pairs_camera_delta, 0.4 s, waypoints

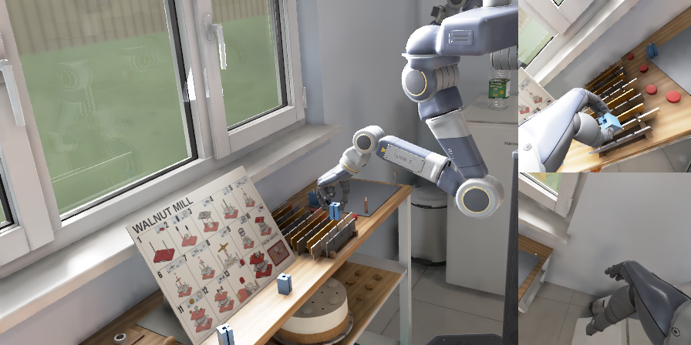R 606 -413 1848, 10 94 33, -65 -19 74, 96, tips 15 -12 123, 21 106 124, 4 106 125, -13 107 122, -28 104 102. L 217 95 1460, 10 94 32, 86 8 -51, 21, tips 14 -28 124, 23 -65 125, 6 -64 126, -10 -43 56, -22 -42 51. Base. Camera 706, -10 -94 -33

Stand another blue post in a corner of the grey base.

R: position x=+0 y=+0 z=+0 rotation rx=+0.1 ry=+0.0 rz=+0.0 | L: position x=+90 y=-51 z=+115 rotation rx=+0.6 ry=+1.7 rz=+0.3 grip=-15 thumb thumb_x=+0 thumb_y=-12 thumb_z=-3 index index_x=-1 index_y=+5 index_z=-1 middle middle_x=+0 middle_y=+8 middle_z=-3 ring ring_x=+0 ring_y=+0 ring_z=+0 little little_x=+1 little_y=+1 little_z=+1 | base forward=+0 left=+0 turn_left=+0.0
